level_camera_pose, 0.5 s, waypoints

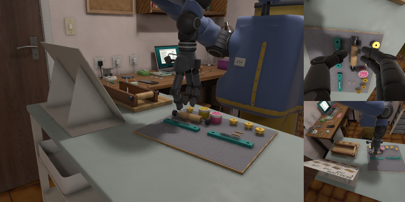R 116 247 805, 0 100 0, 64 0 77, 37, tips 0 -31 177, 15 29 178, -15 29 178. Base. Camera 319, 0 29 96, 100 0 0
R529562451500600500564500577037t500500500i500500500m500500500 B500500500

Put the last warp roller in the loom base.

R529572451500600500565500576037
